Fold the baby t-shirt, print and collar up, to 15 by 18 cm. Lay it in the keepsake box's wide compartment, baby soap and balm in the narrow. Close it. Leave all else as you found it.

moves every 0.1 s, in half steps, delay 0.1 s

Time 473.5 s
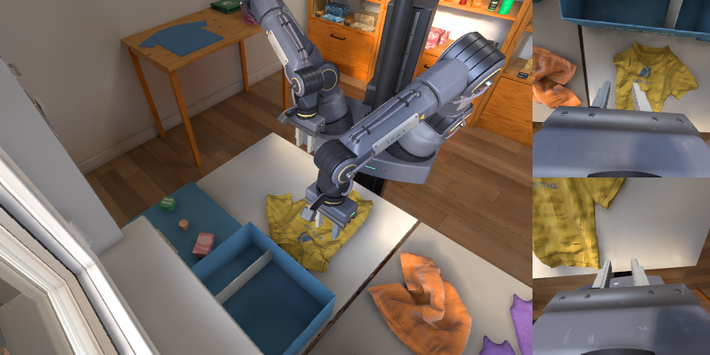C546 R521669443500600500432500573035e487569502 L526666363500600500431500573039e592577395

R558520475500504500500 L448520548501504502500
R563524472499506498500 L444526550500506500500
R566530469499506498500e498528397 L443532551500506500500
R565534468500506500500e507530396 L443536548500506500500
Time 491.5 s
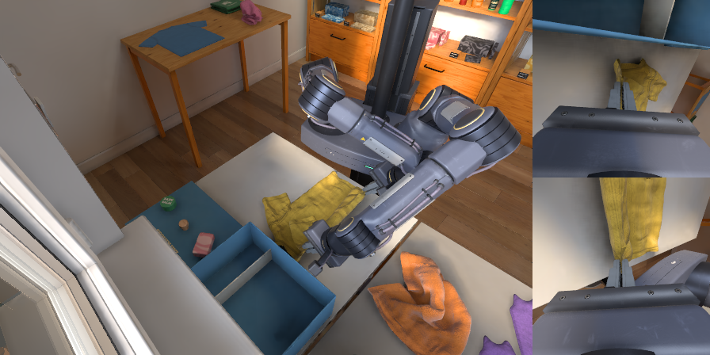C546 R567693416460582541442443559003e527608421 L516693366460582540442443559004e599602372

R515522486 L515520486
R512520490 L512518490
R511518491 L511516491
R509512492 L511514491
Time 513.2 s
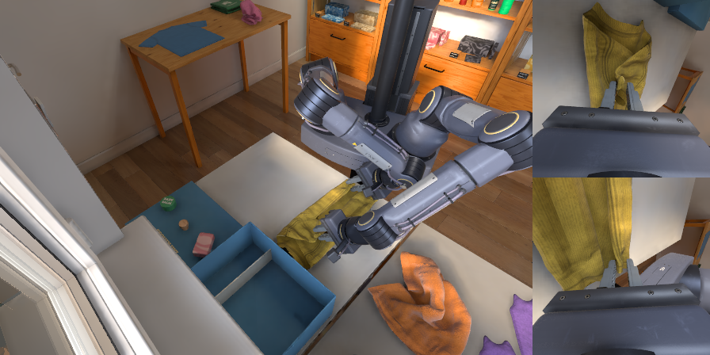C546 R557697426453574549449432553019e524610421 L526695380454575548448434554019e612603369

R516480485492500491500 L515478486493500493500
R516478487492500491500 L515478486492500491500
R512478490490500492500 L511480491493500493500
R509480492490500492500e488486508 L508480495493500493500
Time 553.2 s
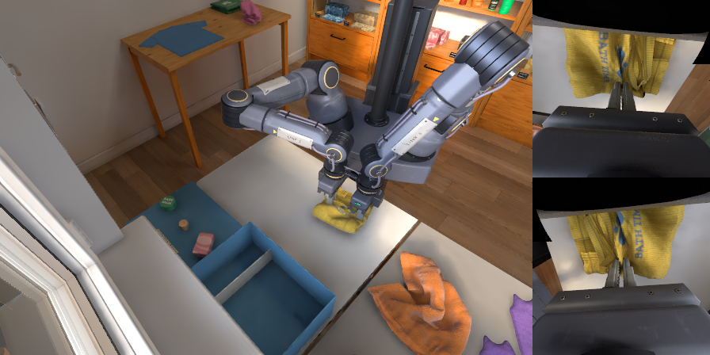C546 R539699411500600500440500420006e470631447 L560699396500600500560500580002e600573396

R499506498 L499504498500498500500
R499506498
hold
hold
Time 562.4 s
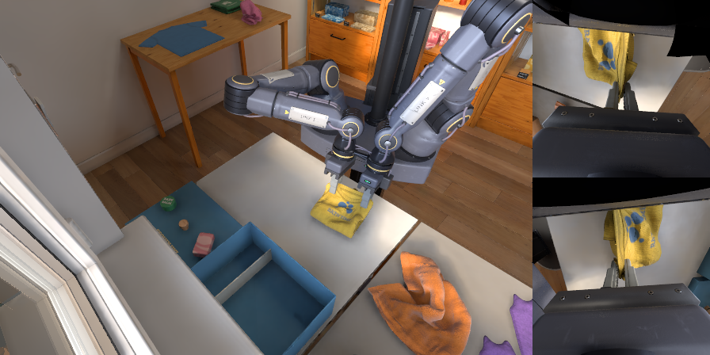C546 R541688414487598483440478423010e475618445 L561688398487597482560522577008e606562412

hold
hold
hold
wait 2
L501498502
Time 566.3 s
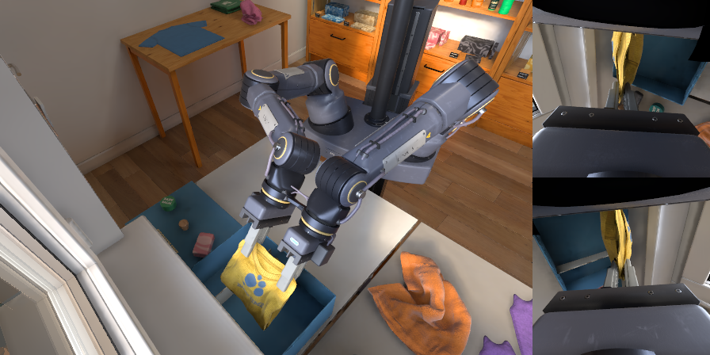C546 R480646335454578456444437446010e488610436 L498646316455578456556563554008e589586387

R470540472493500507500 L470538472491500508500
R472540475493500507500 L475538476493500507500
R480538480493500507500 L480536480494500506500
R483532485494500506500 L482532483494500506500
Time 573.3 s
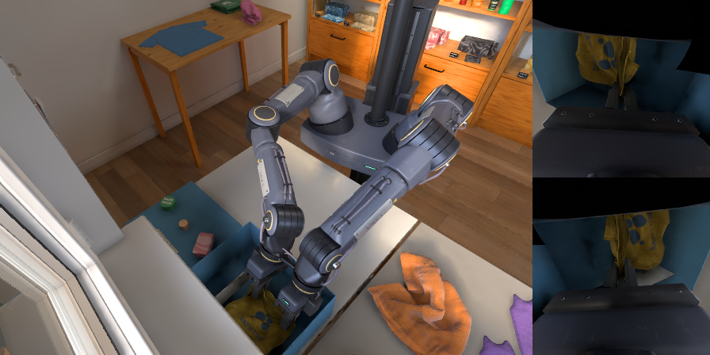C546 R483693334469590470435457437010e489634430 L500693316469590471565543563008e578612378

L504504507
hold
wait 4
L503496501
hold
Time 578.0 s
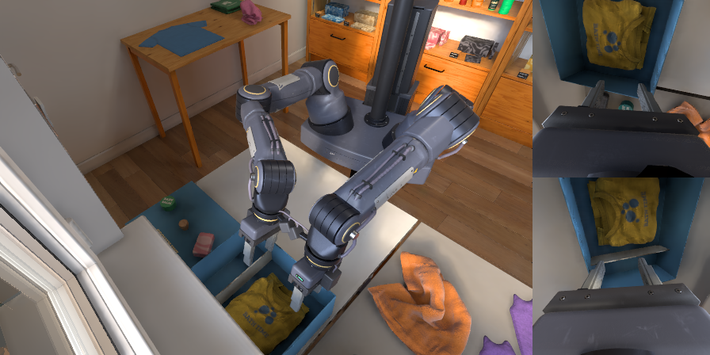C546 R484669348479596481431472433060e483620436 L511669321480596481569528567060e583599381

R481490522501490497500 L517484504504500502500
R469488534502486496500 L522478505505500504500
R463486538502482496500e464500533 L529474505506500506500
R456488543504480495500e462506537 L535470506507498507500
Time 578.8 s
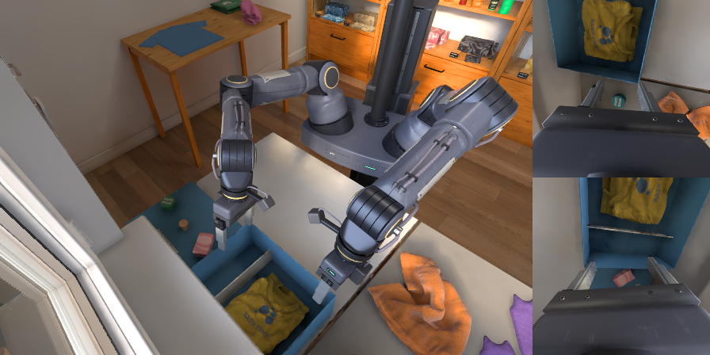C546 R469666362489598481449478417093e471620449 L523660322473596489567527570060e596591380

R438508544507474496500e476514532 L559480500514500510500
R441512538505474497500 L559486500514502510500
R443514534506474498500 L562486500512502511500
R454520525506476498500 L560490504512500511500
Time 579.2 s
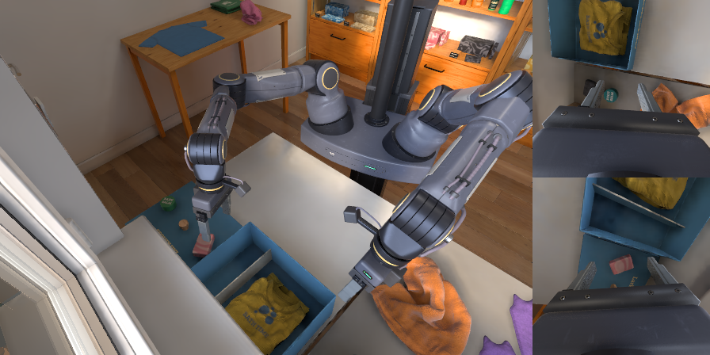C546 R456668370495598484465483408093e465622457 L535657322465594498565525572060e609588379

R457528518508480497500 L562490503513500513500
R464536511508484497500 L557492504514500510500
R471538507507486500500 L552494503511500510500
R474536505506486501500 L545496504510500508500
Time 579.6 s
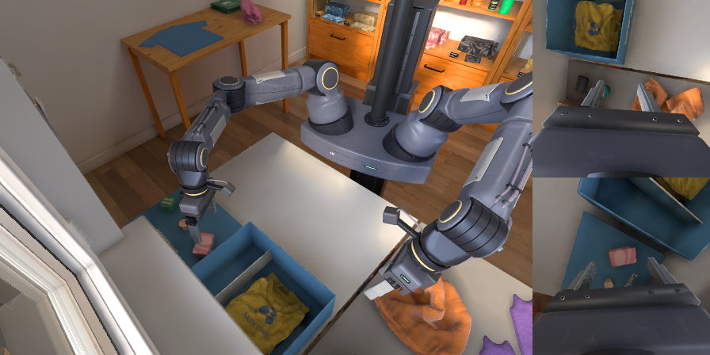C546 R447674373498599489478489403093e464625457 L547655322458590507563524574060e620587378

R479532501504490500500 L538496504508500509500
R488520500502494499500 L524498504
R497508502
hold
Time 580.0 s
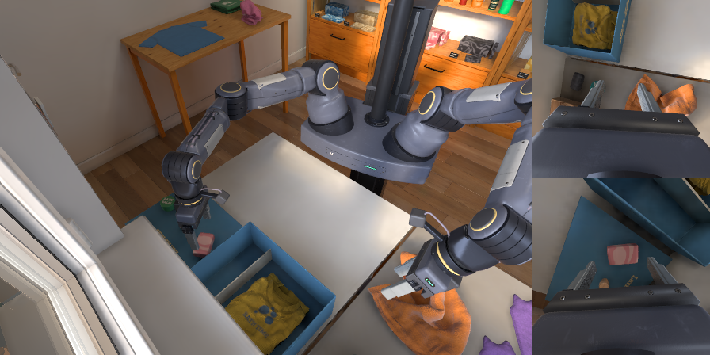C546 R444680373499600491485491402093e466628454 L554655322453588510561524575060e627587379

hold
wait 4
R503498501
hold
hold
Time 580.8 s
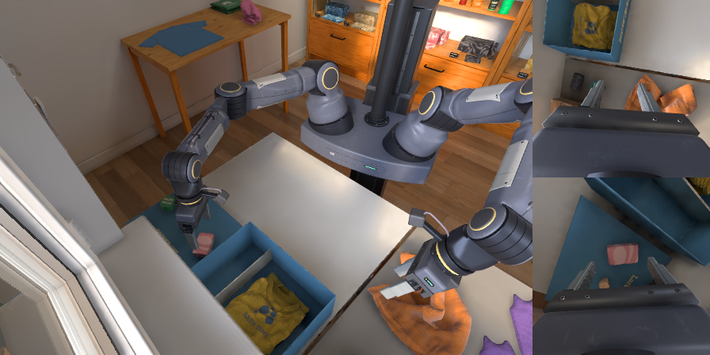C546 R444680373499600491485491402093e466628454 L553655323453588511562524575060e627587378

hold
R501506502
R501514502501502502500
R498524501503502501500e506522487
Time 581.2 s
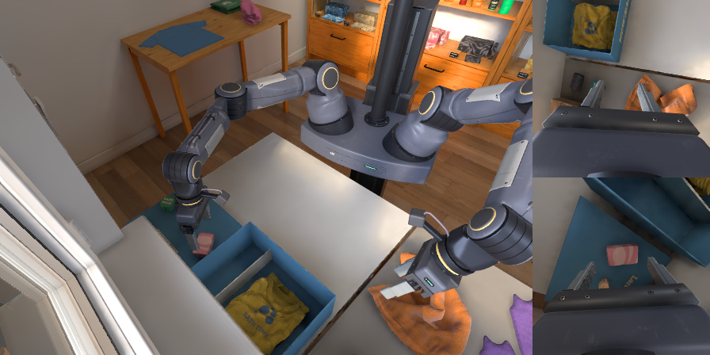C546 R444681373499600491484491402093e466628454 L553655323453588511562524575060e627587378

R499530498503502501500
R499534498
R500534500501502502500
R500532500
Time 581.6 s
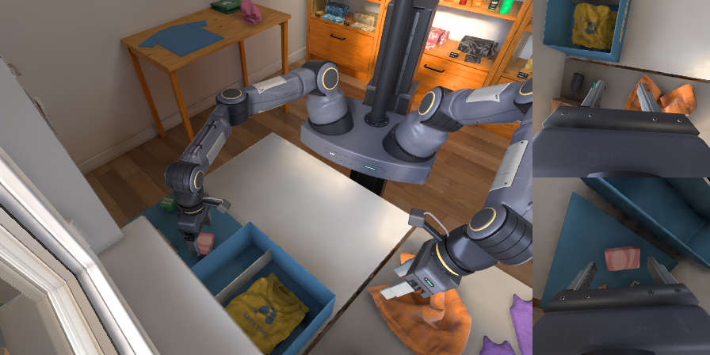C546 R443688373499600493483493402093e466632452 L553655323453588511562524575060e627587379

R502530499
R500526500
R501520502
R501510502
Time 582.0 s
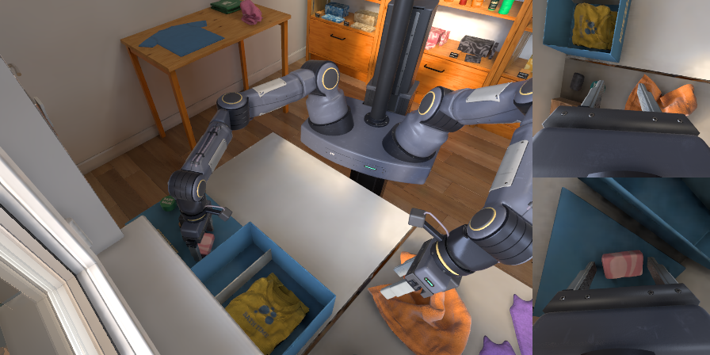C546 R443694372498600493483493402093e467635452 L553655323453588510562524575060e627587379

R501502502
hold
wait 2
R499498503500500500496
hold
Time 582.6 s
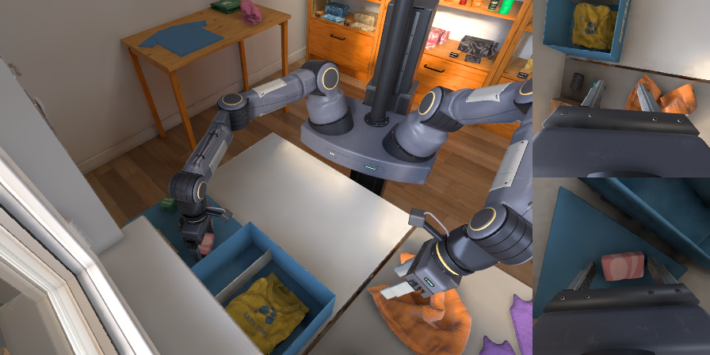C546 R443695372498600493482493402093e467636452 L553655323453588511562524575060e627587379

R501498502500500500496
hold
R501498502500500500496
R501498502500500500496
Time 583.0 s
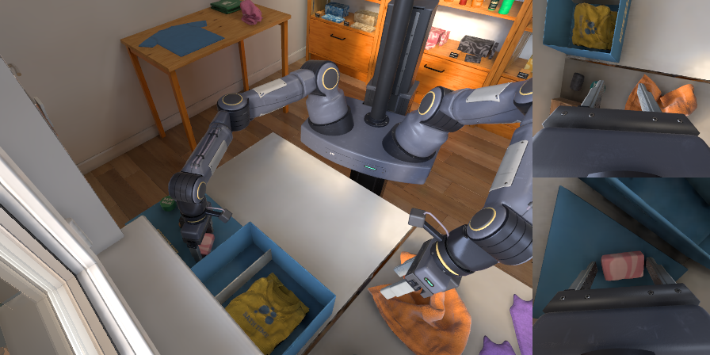C546 R443695372498600494482493402087e467636451 L553655323453588511562524575060e627587379

R502498503500500500496
R502498503500500500496
R501498502500500500496
R501498502500500500496
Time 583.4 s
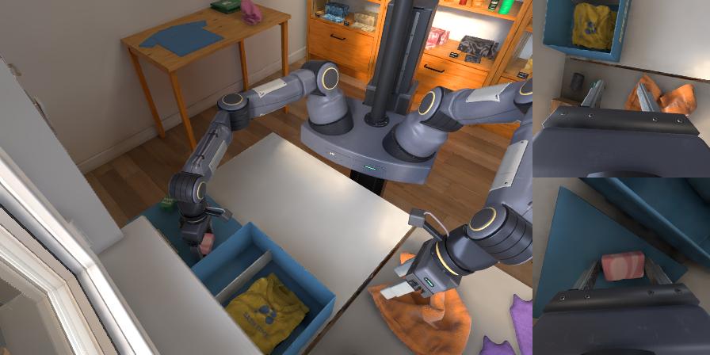C546 R443695372498600494482494402079e467636451 L553655323453588511562524575060e627587379

R501500502500500500496
R501500502500500500496
R501498502500500500496
R502498503500500500496
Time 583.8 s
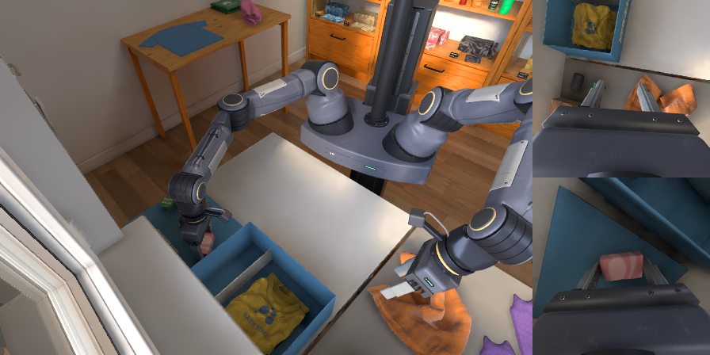C546 R443695372499600494482494402071e467636451 L553655323453588511562524575060e627587379

R502498503498500501496
hold
R499498503500500500496
R499498503500500500505
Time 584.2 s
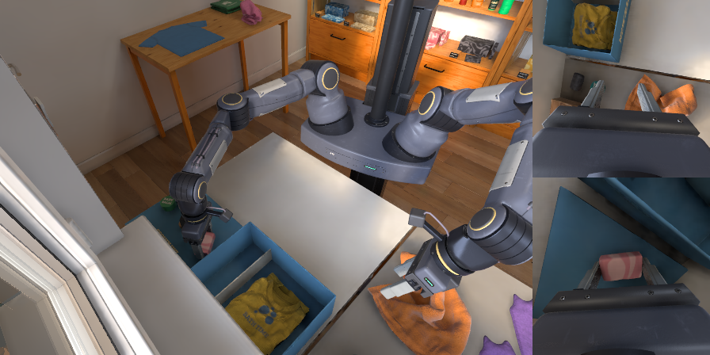C546 R443695372498600493482493402070e467636452 L553655323453588511562524575060e627587379

hold
R501498502
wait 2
R502486503499504498500
R502472506497506499500
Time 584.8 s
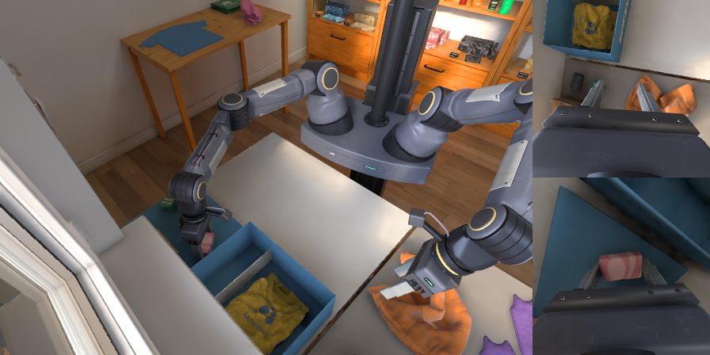C546 R443695372498600494482493402070e467636451 L553655323453588511562524575060e627587379

R502460506496508500500
R503458505496510500500e495484510
R503452505496512500500e495486508
R505452504496514500500
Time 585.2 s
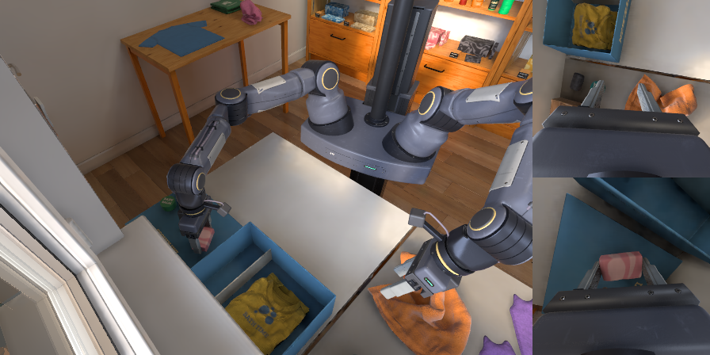C546 R443688373498600491477491403070e465632454 L553655323453588511562524575060e627587379

R506448501496518500500
R508446497496520500500
R510444494497520502500
R514446489497522502500
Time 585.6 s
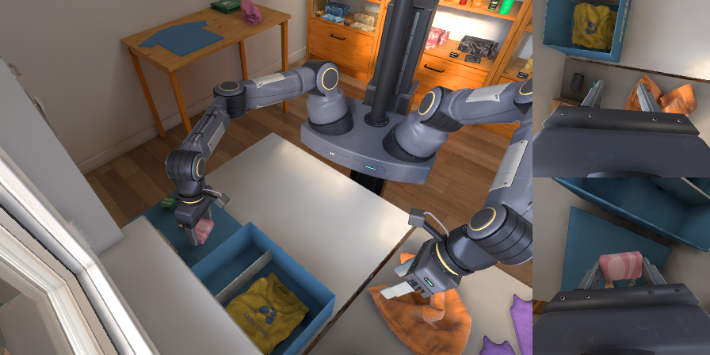C546 R444678373496599488465488407070e465627456 L553655323453588511562524575060e627587379

R516458485497522502500
R520466480495524503500
R527476468495524503500
R536484456495524503500e532498461
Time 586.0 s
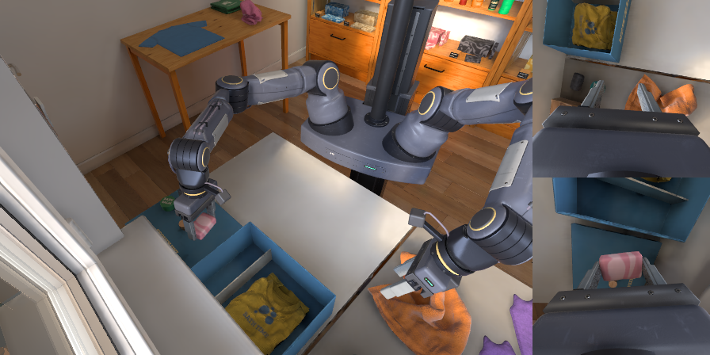C546 R448669369492599487451485414070e467622453 L553655323453588511562524575060e627587379

R543490444495524503500e543504444
R543494441495524503500e550504444
R536508446495520503500e550508444
R526524452497516502500e551518446
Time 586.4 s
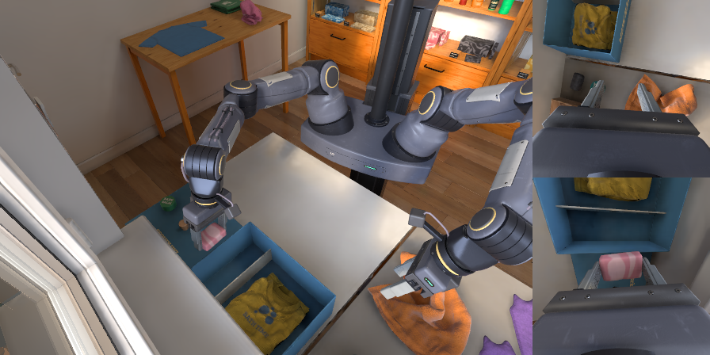C546 R455667358488598485437481425070e475622444 L553655322453588510562524575060e627587378

R517544460498512501500
R509556470498508501500
R503558482
R496554491498502501500
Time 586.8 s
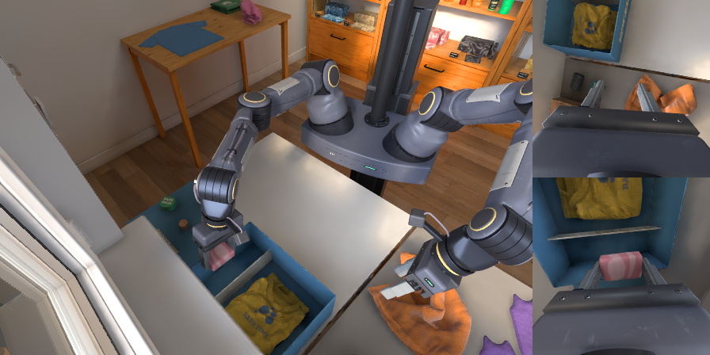C546 R460675349486598485430479431070e484626434 L553655322453588511562524575060e627587379

R495550496
R496550498
R497548499
R498542501
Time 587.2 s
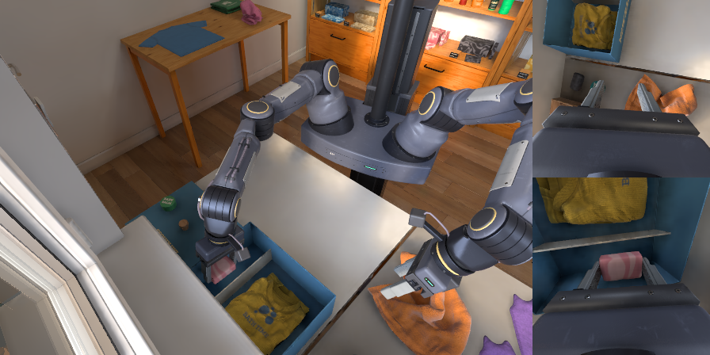C546 R459687347485598485430479432070e485632432 L553655323453588510562524575060e627587379

R498536501
R498530501
R499516503
R500504504
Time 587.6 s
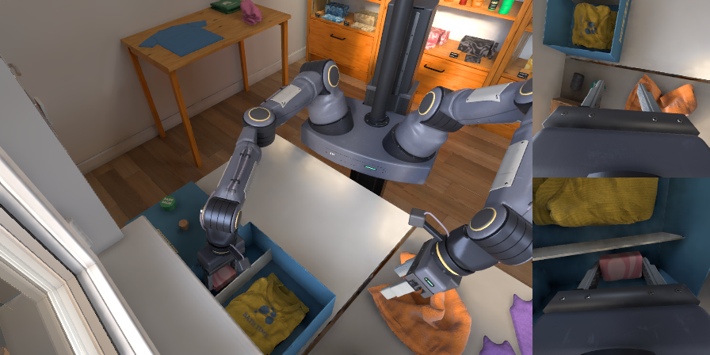C546 R458695346485598485430479432070e486636431 L553655322453588511562524575060e627587379

hold
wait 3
R500498504
hold
hold
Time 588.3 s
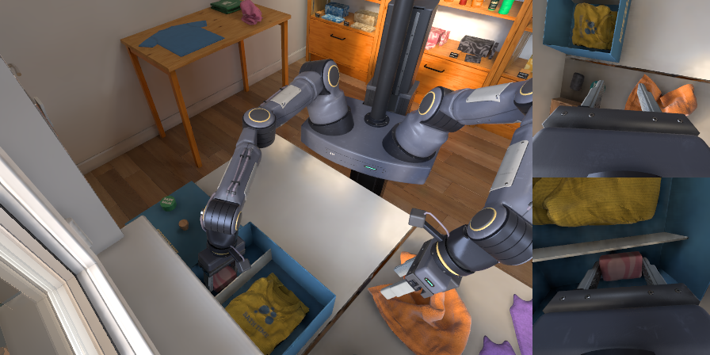C546 R458696346485598485430479432070e486637432 L553655322453588511562524575060e627587379

hold
R500500504
R500502504
R500506504
R502508503501500502500
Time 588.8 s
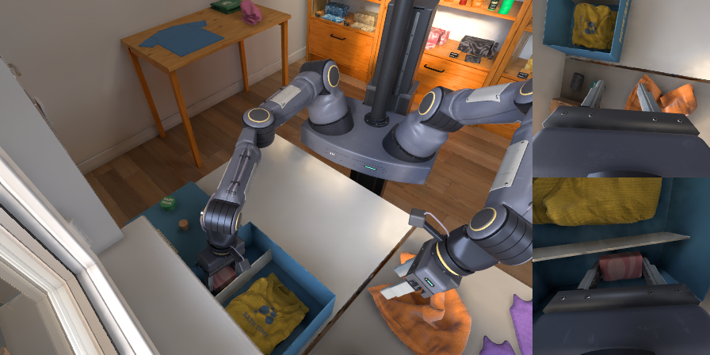C546 R458697346485598485430479432070e486637432 L553655322453588511562524575060e627587379

R502510503
R502508503
R500508504502500499500
R500506504
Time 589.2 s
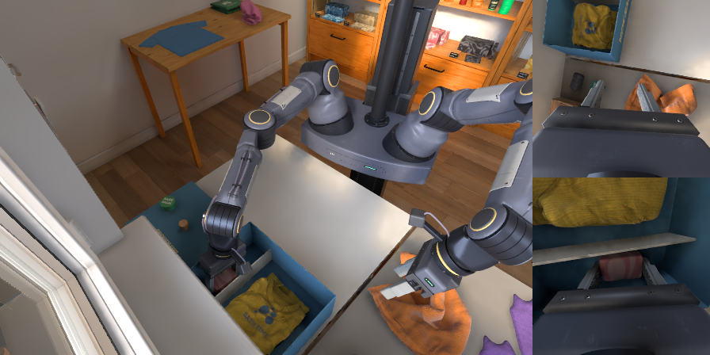C546 R458699346484598485430479432070e486638432 L553655322453588511562524575060e627587379

R502498503498500501500
R501496502498500501500
hold
R502498503
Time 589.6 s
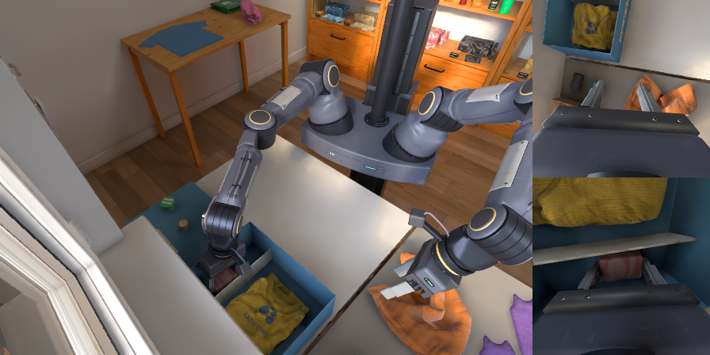C546 R458699346485598485430479432070e486638431 L553655323453588511562524575060e627587379

hold
hold
hold
R500498504500500500517
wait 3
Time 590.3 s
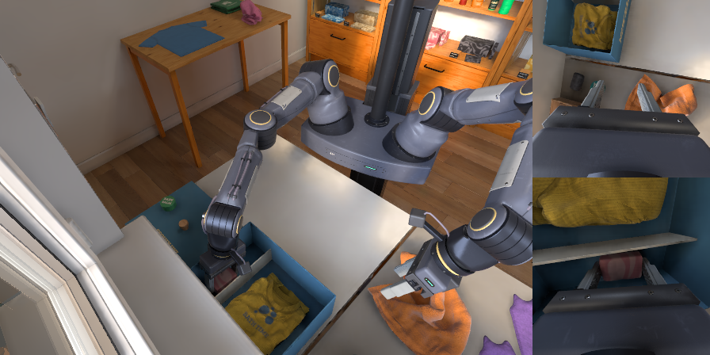C546 R458699347485598486430479432070e487638431 L553655322453588511562524575060e627587379

hold
hold
hold
R502486503
R504466507
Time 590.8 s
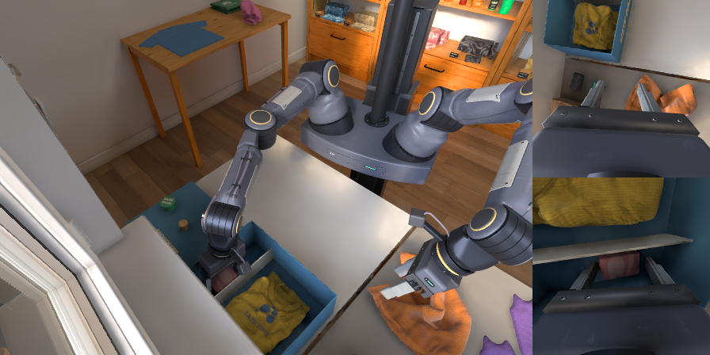C546 R458698347485598486430479432087e487638431 L553655322453588511562524575060e627587379

R506440510
R510426515
R511420517
R511418517
